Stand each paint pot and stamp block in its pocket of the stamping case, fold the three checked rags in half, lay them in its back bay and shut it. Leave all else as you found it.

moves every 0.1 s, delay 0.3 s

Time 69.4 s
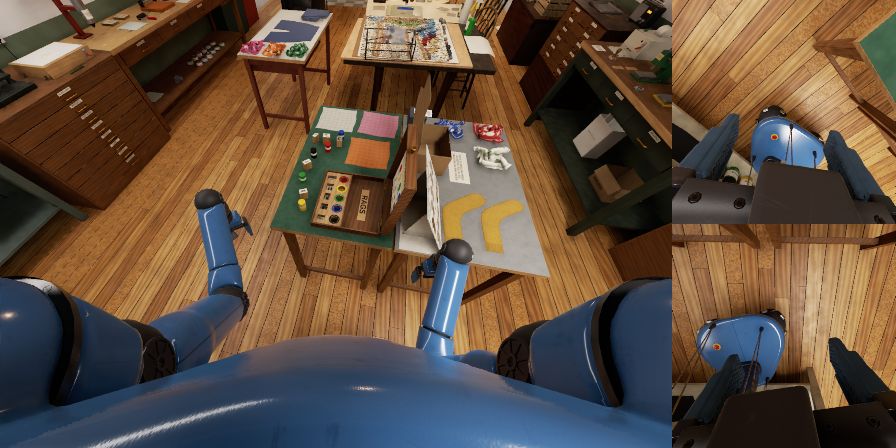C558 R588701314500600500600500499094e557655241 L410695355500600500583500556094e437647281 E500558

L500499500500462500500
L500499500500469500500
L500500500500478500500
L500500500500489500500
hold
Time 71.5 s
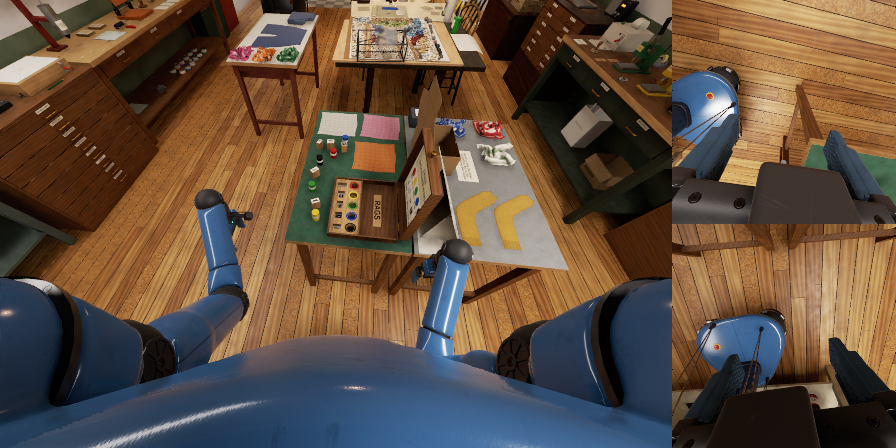C558 R587701314500600500600500499094e556655241 L410695355500600500511500599094e436647281 E500558

B526564477
B526564477
B525562477
B524560478
B522556480
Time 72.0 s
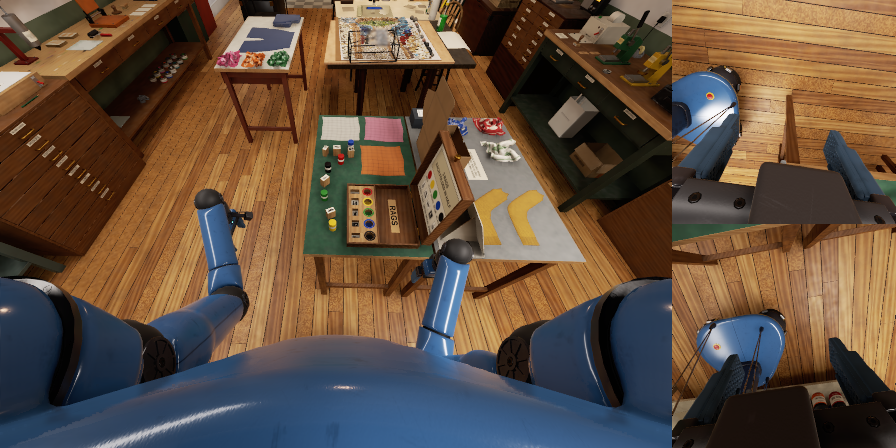C558 R588701314500600500600500499094e557655241 L410695355500600500511500599094e438647281 E500558

B520552481
B518547483
B517541485
B514535488
B511528490
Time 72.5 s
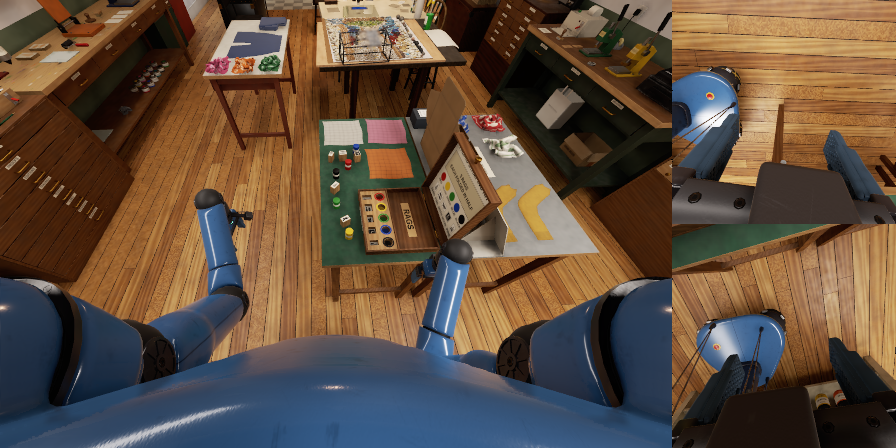C558 R588701313500600500600500499094e558655241 L410695355500600500511500599094e438647281 E500558

B508521492
B505514495
B502507498
B501503497
B501506492
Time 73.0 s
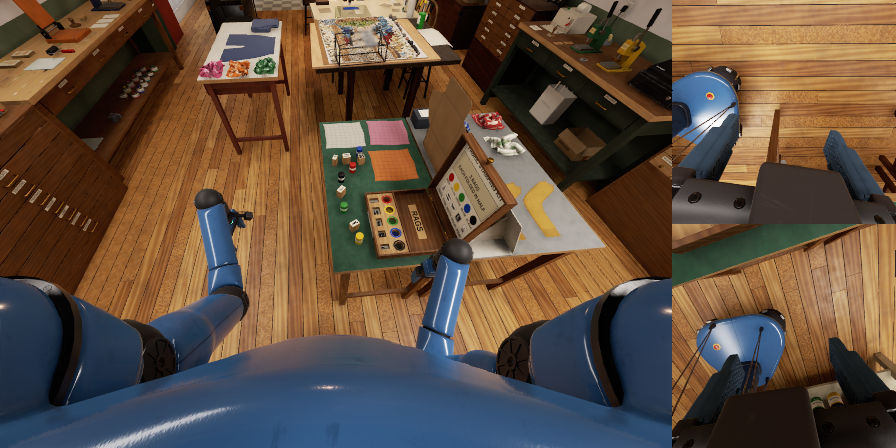C558 R588701313500600500600500499094e558655240 L410695355500600500511500599094e438647280 E500558

B501512486
B502519480
B503525474
B505531468
B505535463
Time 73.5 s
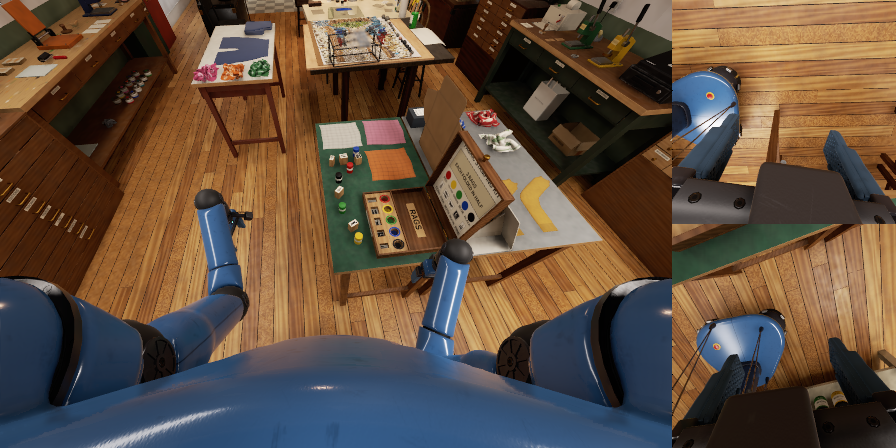C558 R587701314499600500600501499094e555655241 L409695355499600500511500599094e435647281 E500558

B506539458
B507543453
B508547448
B508550443
B509554440
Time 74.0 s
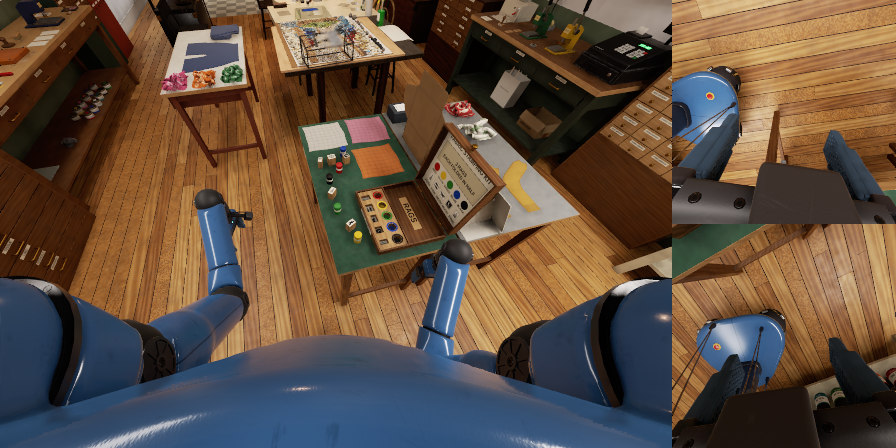C558 R587701314500600500600500499094e556655241 L410695355500600500511500599094e437647281 E500558

B510557437
B510560434
B510562432
B511563431
B512563430
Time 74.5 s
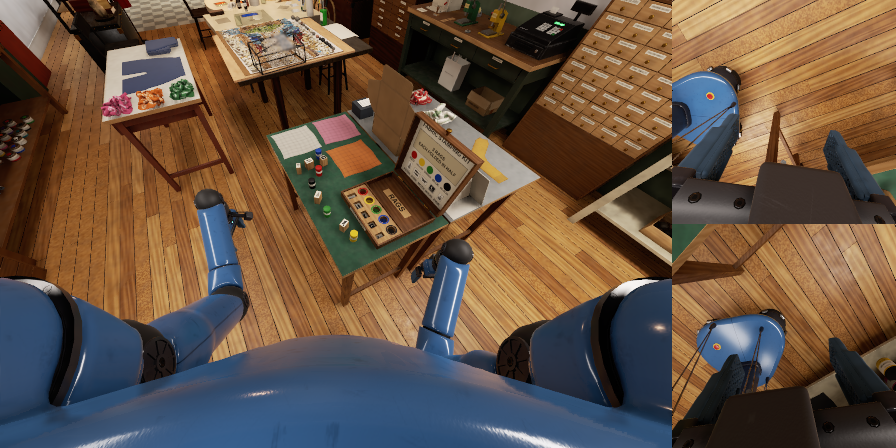C558 R588701314500600500600500499094e557655241 L410695355500600500511500599094e437647281 E500558

B512564429
B511564429
B511564429
L500500500 B511562431
B510561433
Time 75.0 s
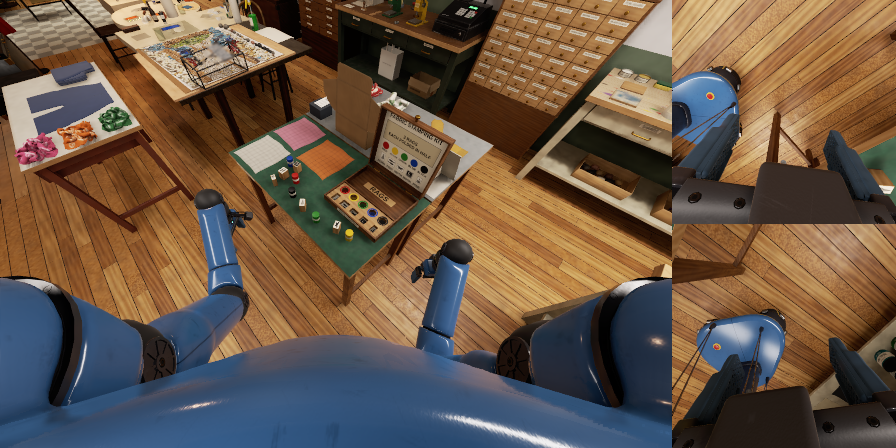C558 R588701314500600500600500499094e557655241 L410695355500600500511500599094e437647281 E500558

B510559435
B510557437
B509553441
B508550444
B507547448
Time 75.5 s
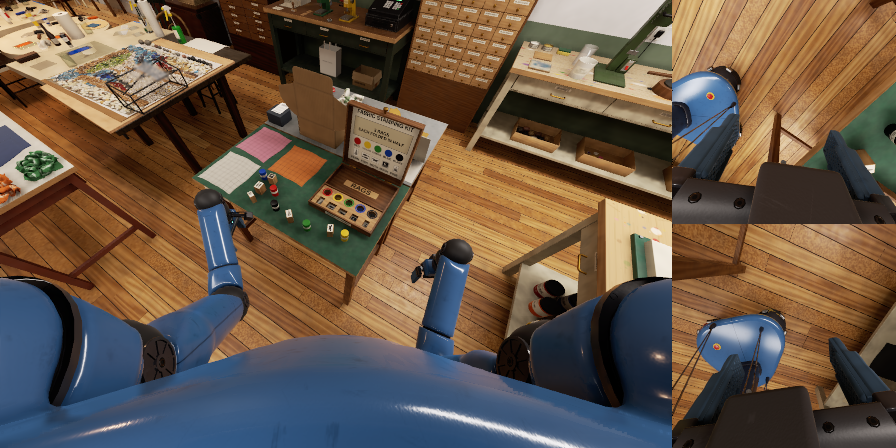C558 R588701314500600500600500499094e557655241 L410695355500600500511500599094e438647281 E500558

B506543453
B505538459
B505533464
B504528469
B503523475
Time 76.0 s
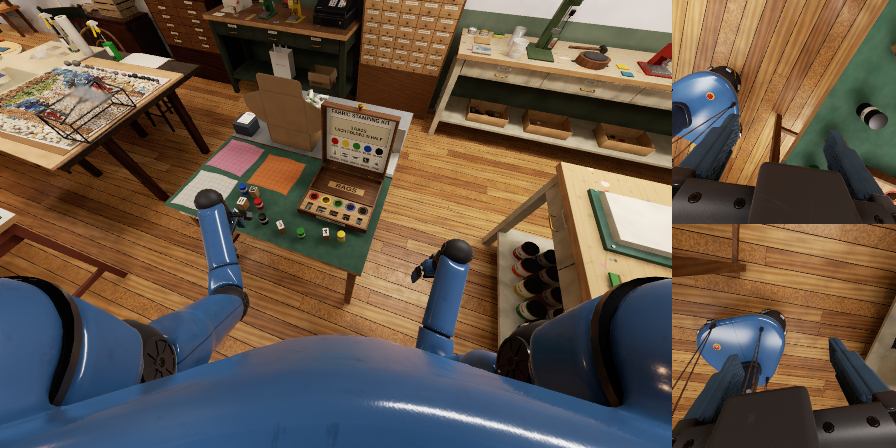C558 R588701314500600500600500499094e557655241 L410695355500600500511500599094e438647281 E500558

B502517480
B502512487
B501506493
B501503497
B505506494
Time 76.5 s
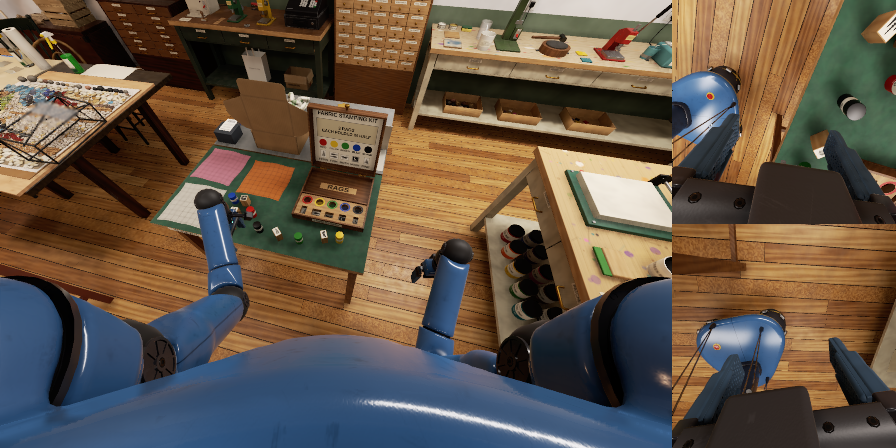C558 R588701314500600500600500499094e557655241 L410695355500600500511500599094e438647281 E500558

B513514489
B520522482
B525528477
B529532473
B533535471
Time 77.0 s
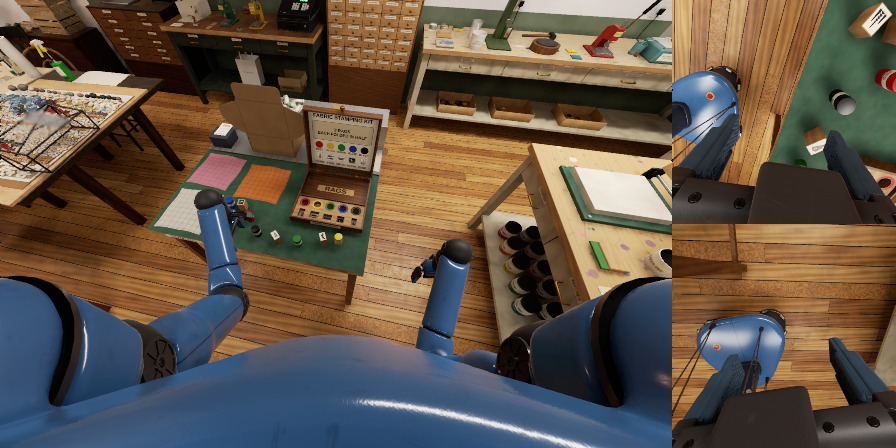C558 R587701315499600501600501499094e554655243 L409694356499600500511500599094e435647283 E500558

B535537469
B535537468
B533536468
B531533471
B528529475
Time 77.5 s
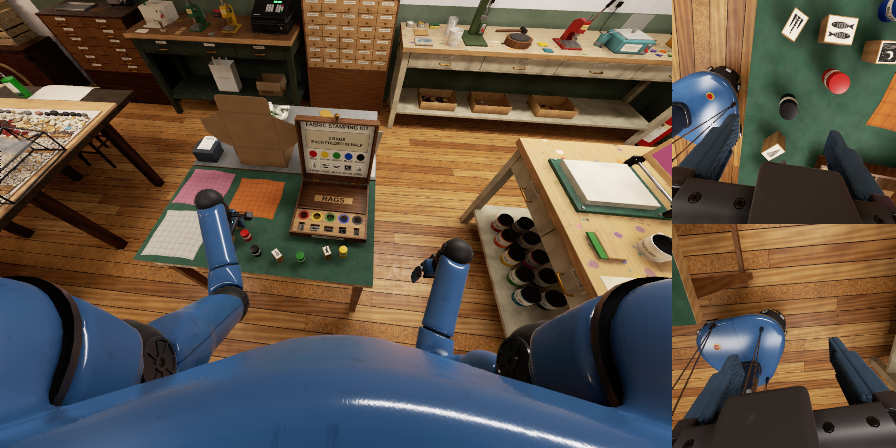C558 R588701314500600500600500499094e557655241 L410695355500600500511500599094e437647281 E500558

B523525479
B517519484
B510512490
B504504496
hold
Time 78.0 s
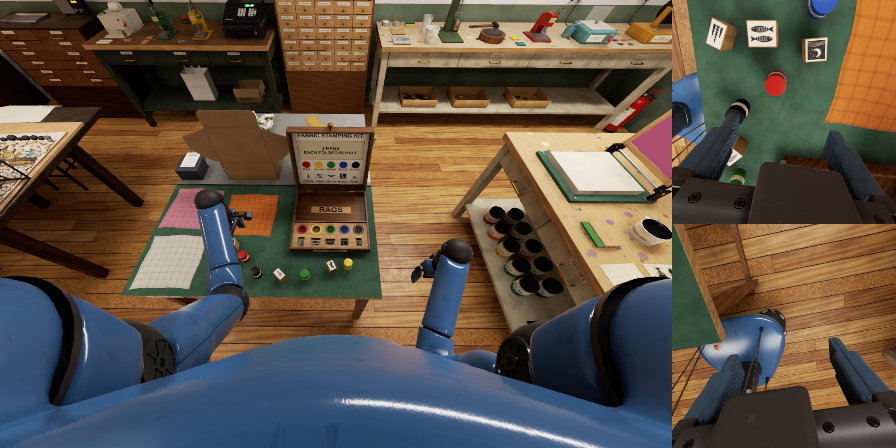C558 R588701313500600500600500499094e558655240 L410696354500600499511501599094e438647280 E500558

hold
hold
hold
hold
hold
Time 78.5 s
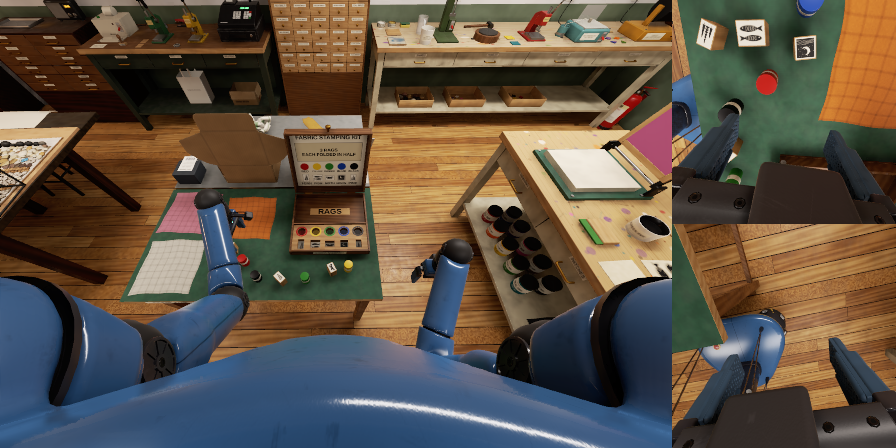C558 R587701314500600500600500499094e556655242 L409695355500600500511500599094e436647282 E500558

hold
hold
hold
B502496500
B509486500
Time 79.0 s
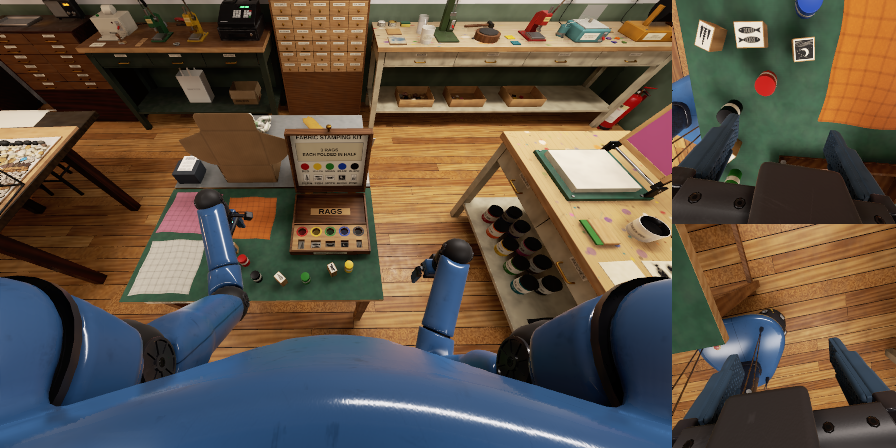C558 R588701313500600500600500499094e557655241 L410695355500600500511500599094e437647281 E500558

B517474500
B521467500
B519470500
B511482500
hold
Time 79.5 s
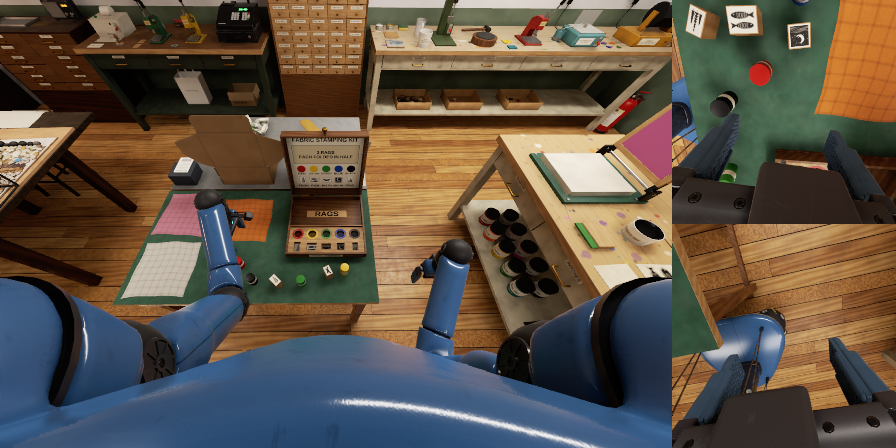C558 R589700314501600500600499499094e559655242 L411695355501600500511500599094e439647282 E500558

hold
hold
hold
hold
hold
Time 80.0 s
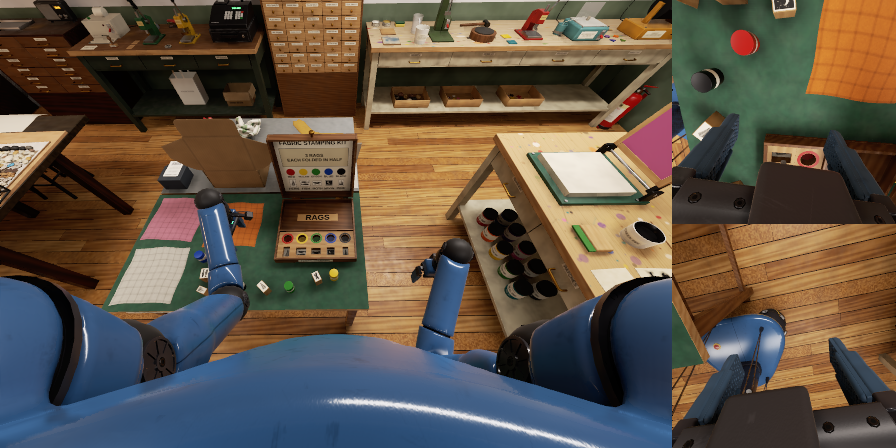C558 R588701314500600500600500499094e558655242 L410695355500600500511500599094e439647282 E500558

hold
hold
hold
hold
R498501499 L498503499
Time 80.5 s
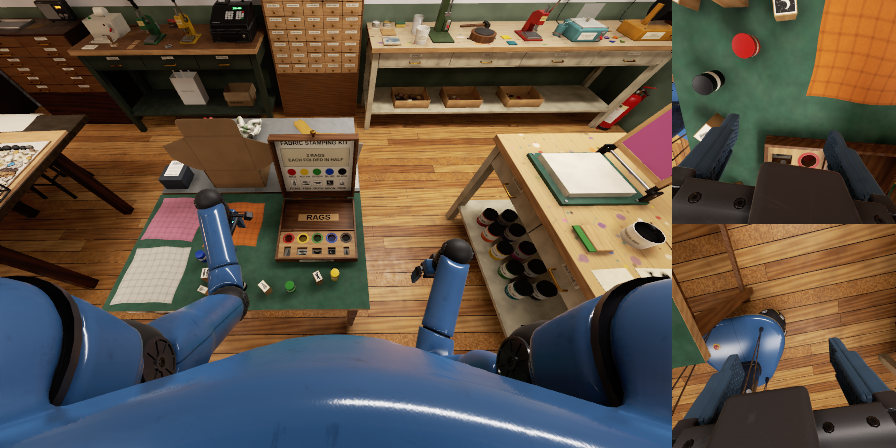C558 R587702313500600500600500499094e555655240 L409695354499600499511501599094e435647280 E500558

R501509501e500509500 L501509501e500509500
R502518501e500518500 L503516501e500518500
R502524501e500522500 L502522501e500522500
R501526500e500521499 L500526500e500521500
R499522500e500520500 L499523499e500521500
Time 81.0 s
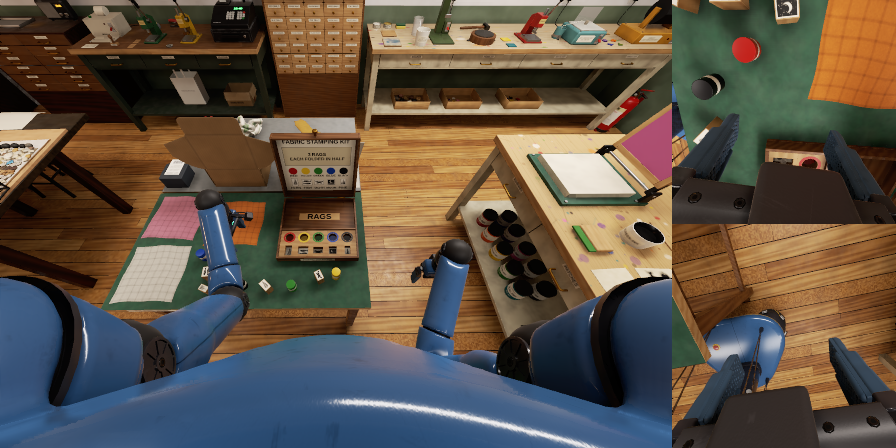C558 R588701314500600500600500499094e557655241 L410696355500600500511500599094e437647281 E500558

R498520499e500520500 L499520499e500520500
R499519499e500520500 L499519500e500520500
R501519500e500520500 L500519500e500520500
R501516501e500520501 L501515500e500520500
R501509500e500516501 L501509500e500515501
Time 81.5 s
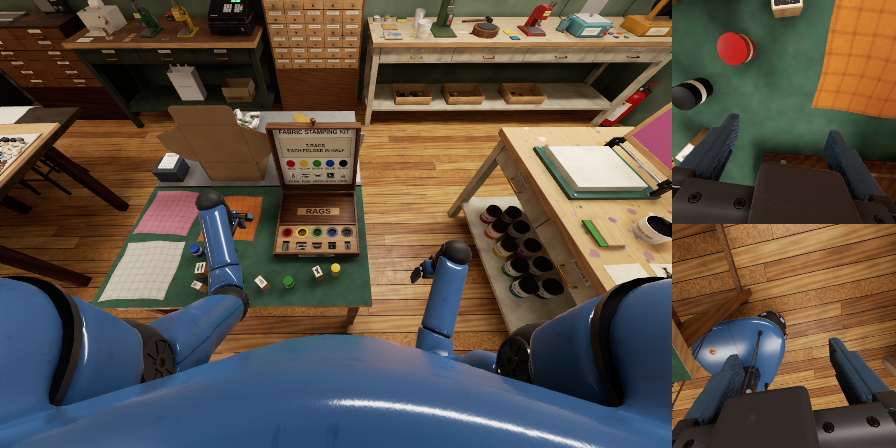C558 R588703314500600500600500499094e557655241 L410697355500600500511500599094e438647281 E500558

R500502500 L500502500
hold
hold
hold
L500501500500500500497
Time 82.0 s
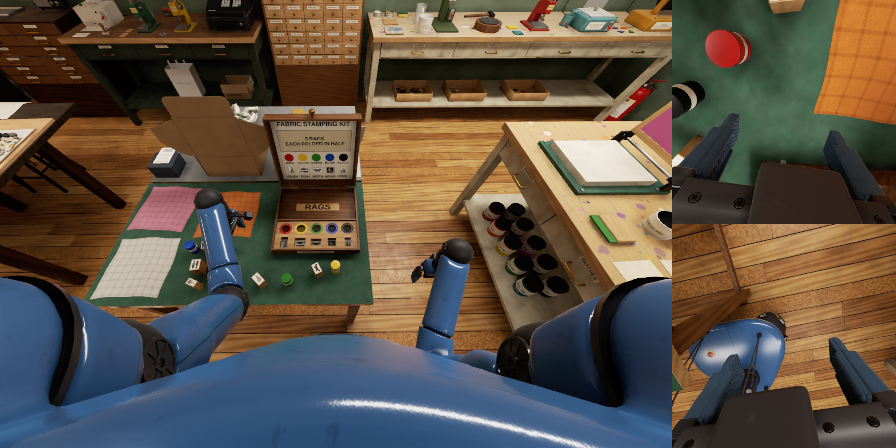C558 R588701314500600500600500499094e557655241 L410695355500600500511500599094e437647281 E500558

L500500498500502500500
L500500495500506500494
L499500492500510500500
L499499489500513500500
L499499487500515500500
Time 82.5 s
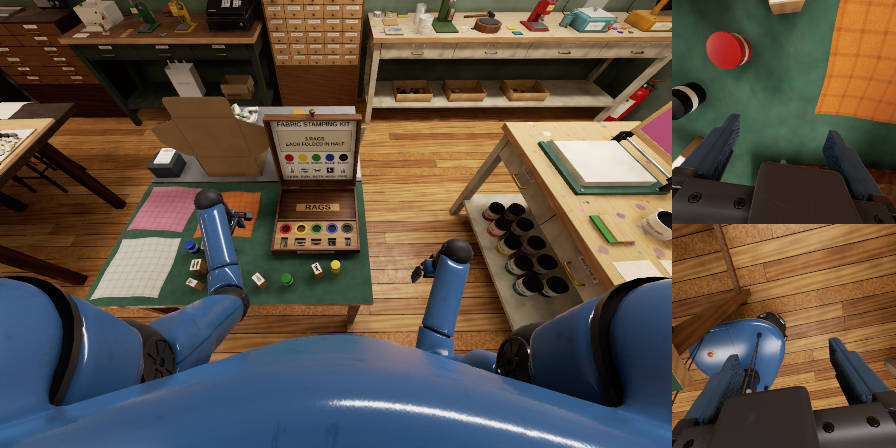C558 R588701314500600500600500499094e557655241 L410695354500600500515500599088e437647280 E500558

L499499486500517500495
L499500486500517500500
L499500487500517500497
L499500486500517500500
L499499486500516500497
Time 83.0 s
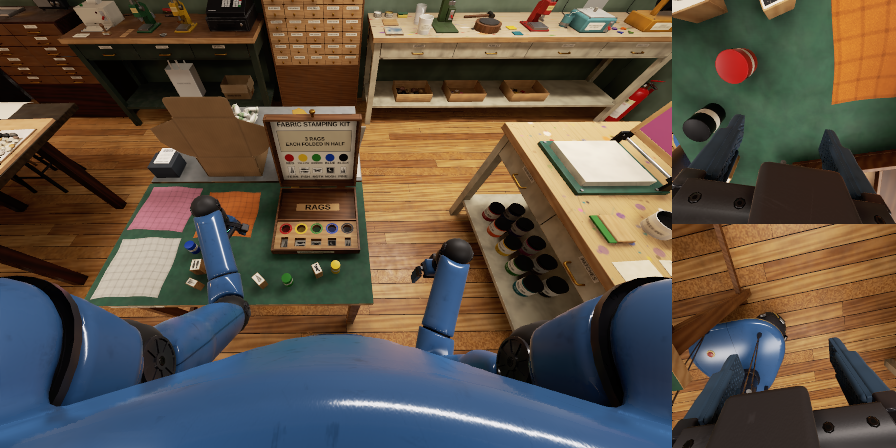C558 R588701314500600500600500499094e557655241 L409695347500600500543500590083e439650274 E500558

L499499486500516500500
L499499487500517500500
L499500486499517500500
L499499486499516500495
L499499486500516500500
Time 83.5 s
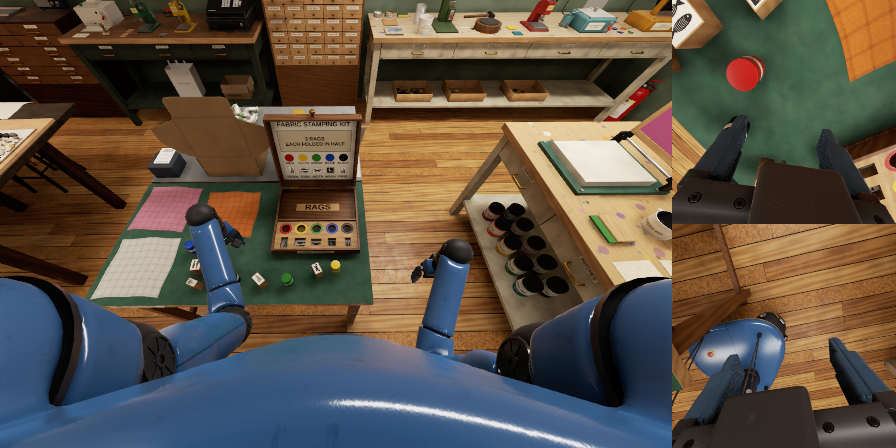C558 R588701314500600500600500499094e557655241 L409694340500600500569500572077e440652268 E500558

L499500487500517500497
L499500486500517500500
L499499486500516500497
L499499487500516500500
L499500487500517500497
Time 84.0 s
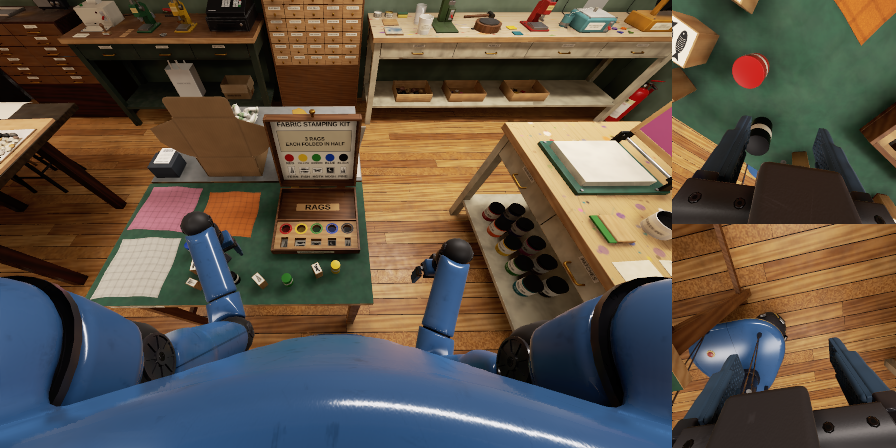C558 R588701314500600500600500499094e557655241 L408694332500600500588500547069e442653262 E500558

L498500486500517500500
L498499486500516500500
L499499487500516500500
L500499488500515500500
L499500491499511500500
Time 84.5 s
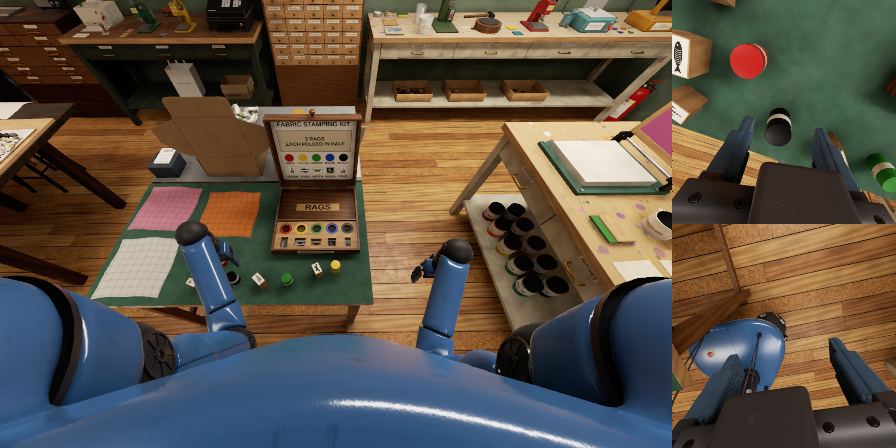C558 R588701314500600500600500499094e557655241 L407694325500600500599500517063e444654256 E500558

L499500494499507500500
L500500497500503500500
hold
hold
hold
